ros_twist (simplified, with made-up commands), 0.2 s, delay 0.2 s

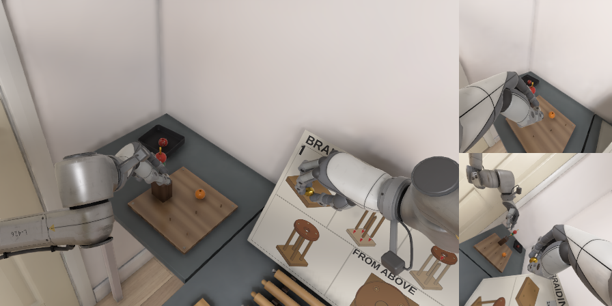R 601 -293 271, 41 34 -85, 21 87 45, 8, tips 17 39 134, 25 64 135, 7 63 135, -11 47 60. L 611 9 167, 45 -50 -74, -75 -67 0, 3, tips 16 -37 135, 17 -65 136, 7 -47 72, -11 -45 64. Base. Camera 128 -263 737, 72 20 -67, 35 -93 10

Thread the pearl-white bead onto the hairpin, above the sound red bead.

right_twist: {linear: {x: 0.000, y: 0.000, z: 0.000}, angular: {x: 0.00, y: 0.00, z: 0.00}}
right_gripper: {position: 0.000}
right_thumb: {thumb_x: 0.000, thumb_y: -0.005, thumb_z: 0.001}
right_index: {index_x: 0.000, index_y: 0.000, index_z: 0.000}
right_middle: {middle_x: 0.000, middle_y: 0.000, middle_z: 0.000}
right_ring: {ring_x: 0.000, ring_y: 0.000, ring_z: 0.000}
left_twist: {linear: {x: 0.111, y: 0.077, z: 0.027}, angular: {x: 0.00, y: 0.00, z: 0.00}}
left_gripper: {position: 0.000}
left_thumb: {thumb_x: 0.000, thumb_y: 0.007, thumb_z: 0.000}
left_index: {index_x: 0.000, index_y: -0.016, index_z: 0.001}
left_middle: {middle_x: 0.000, middle_y: 0.000, middle_z: 0.000}
left_ring: {ring_x: 0.000, ring_y: 0.000, ring_z: 0.000}
cmd_vel: {linear: {x: 0.000, y: 0.000}, angular: {z: 0.00}}
